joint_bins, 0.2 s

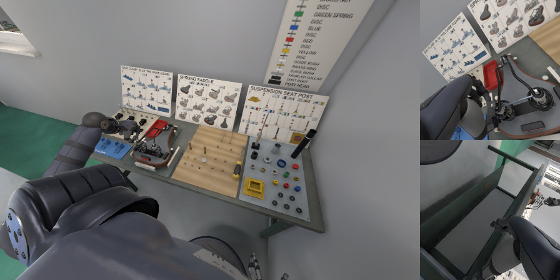R joints -50 12 -5 100 125 -31 135, 229 -164 702, 95 -2 -30, -5 98 -22, 96, tips 15 -12 123, 21 106 124, 4 106 125, -13 107 122, -28 104 102. L joints -37 42 53 113 52 -71 8, 320 594 934, 0 1 -100, -90 -43 0, 4, tips 18 -33 106, 18 -60 108, 7 -44 64, -10 -42 57, -21 -41 53. Torso joints 740. Head 32 49. Camera 117 41 1448, 56 35 -75, 52 -85 0

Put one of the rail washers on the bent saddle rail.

128 128 128 128 128 128 128 255 128 128 128 128 128 128 128 128 128 128 128 128 128 128 128 128 126 127 128 127 129 129 2 128 128 128 128 128 128 128 128 128 128 128 128 128 128 128 128 128 128
